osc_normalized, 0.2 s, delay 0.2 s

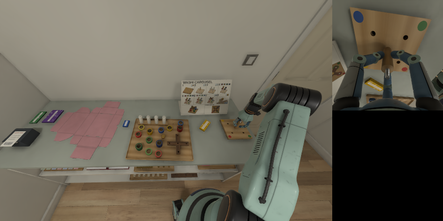R 459 -410 70, 0 0 -100, -87 50 0, 18, tips 0 -17 146, 15 8 146, -15 9 146. Base. Head -8 48. Camera 47 199 766, 67 -9 -74, -13 -99 0

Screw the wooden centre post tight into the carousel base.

[-0.001, -0.004, 0.001, 0.000, 0.000, 0.118, 0.71, 0.000, -0.049, 0.014, 0.058, 0.035, 0.020, -0.049, 0.034, 0.017, 0.000, 0.000, 0.000, 0.000, 0.000]
